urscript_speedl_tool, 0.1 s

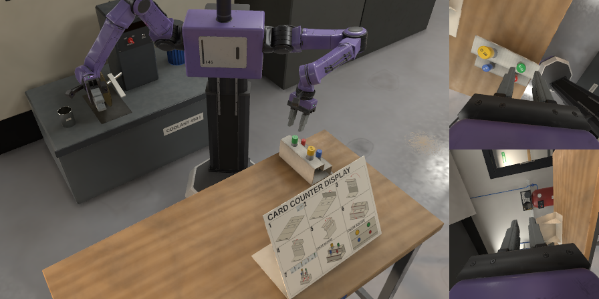R -447 907 1179, 43 -1 -90, -1 100 -1, 22. L 255 1063 1234, -16 97 -19, -75 0 66, 37. Base. Camera 2127, -1 69 72, 100 2 0

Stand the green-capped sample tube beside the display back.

speedl(in_tool([0.000, 0.000, 0.000, 0.00, 0.00, 0.00]), a=5) # right
rq_move(195) # right
speedl(in_tool([-0.037, 0.040, -0.074, 0.00, 0.00, 0.00]), a=5) # left
rq_move(154) # left
set_base([0.000, 0.000, 0.00])
